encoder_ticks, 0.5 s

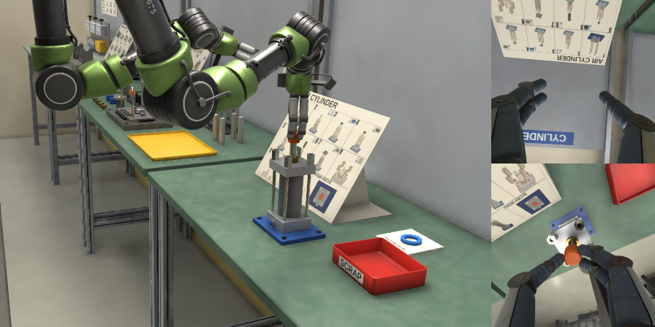R joints -19 21 92 29 -85 136, 579 7 249, -1 -1 -100, -38 -93 1, 19, tips 0 -21 145, 12 15 147, -12 15 147. L joints -2 -4 122 -49 -63 -61, 617 278 373, 92 0 -40, 0 100 1, 80, tips 0 49 146, 12 -48 147, -12 -48 147. Torso joints 833. Base. Camera -93 -1102 569, 42 85 -30, 90 -43 4
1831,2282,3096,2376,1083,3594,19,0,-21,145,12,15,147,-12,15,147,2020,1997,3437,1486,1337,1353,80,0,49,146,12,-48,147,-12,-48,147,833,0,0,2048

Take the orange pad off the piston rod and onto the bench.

1830,2319,3160,2375,995,3642,2,0,12,127,12,-11,133,-12,-12,133,2020,1996,3438,1486,1337,1353,80,0,49,146,12,-48,147,-12,-48,147,833,0,0,2048
